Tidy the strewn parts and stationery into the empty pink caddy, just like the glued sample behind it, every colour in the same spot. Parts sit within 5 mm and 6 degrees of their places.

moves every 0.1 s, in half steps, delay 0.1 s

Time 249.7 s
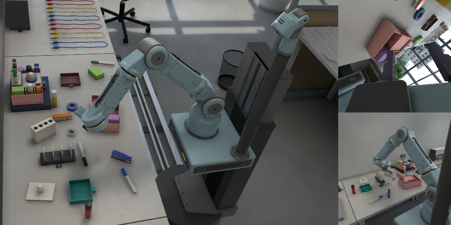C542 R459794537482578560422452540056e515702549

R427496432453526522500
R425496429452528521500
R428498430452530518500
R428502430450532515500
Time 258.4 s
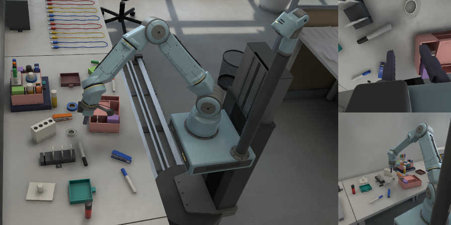C542 R456795538486599499480498598041e517696581

R446490402501492487500e447560434
R447496403503492489500e451566425
R448506412503492489500
R460516436501492490500
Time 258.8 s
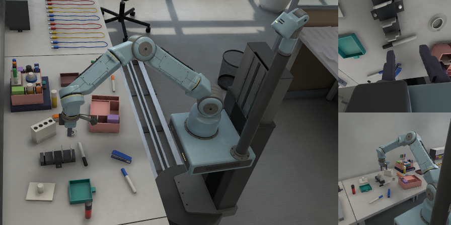C542 R443794515497600500473499596041e503714563

R476524461500494493500
R488516484
R495506496500500500500
hold
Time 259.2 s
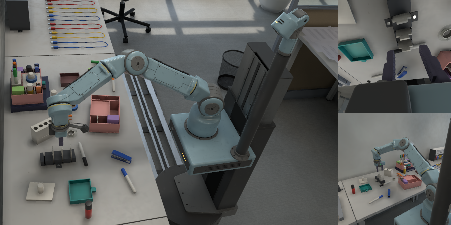C542 R439797509500600501471499596041e500721557

hold
hold
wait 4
R497524507
R496546512500498500500
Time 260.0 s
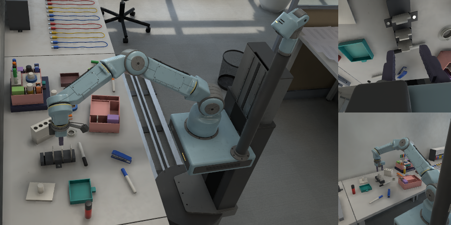C542 R439797510500600501471499596041e500721557

R497556511
R500548507
R499534506
R498516504
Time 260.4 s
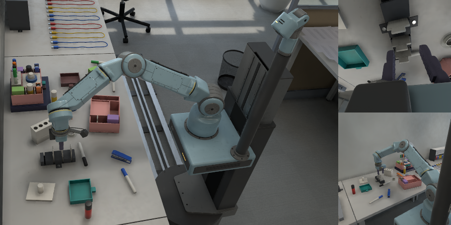C542 R439809512500600501470500595041e497726558

R498504501
R500502500
hold
hold
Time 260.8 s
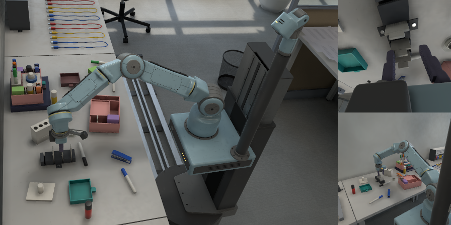C542 R438810512500600501470500595041e497726559

hold
hold
hold
R500500500500500500460
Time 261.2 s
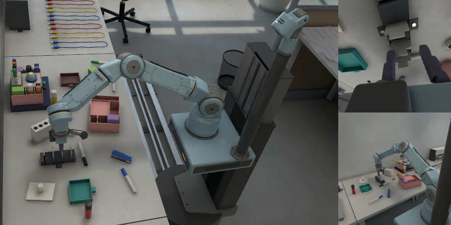C542 R438810512500600501470500595041e497726559

hold
hold
hold
hold
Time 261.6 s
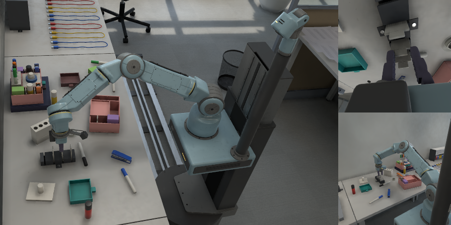C542 R438810512500600501470500595021e497726559

hold
hold
hold
R500486500
R500468500
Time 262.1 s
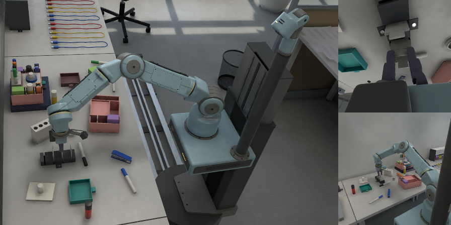C542 R438809512500600501470499595021e497726559

R500452500
R501446502e511476507
R510436513500502500500e517462515
R519424526500504500500e527446528
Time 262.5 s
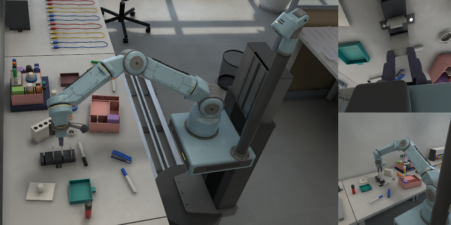C542 R439797513500600501470499596021e500719560

R536422546500506500500
R548428566500508500500
R561438582499508498500
R567450588499508498500
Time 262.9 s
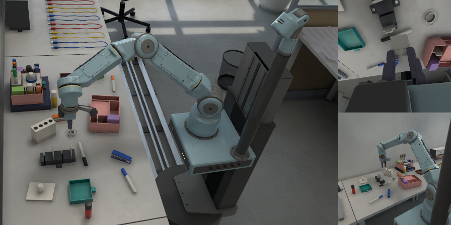C542 R447783524499600500475499597021e507707568

R569466591500508500500
R571480595502508499500
R569496596502508499500e566450560
R568512594500508500500
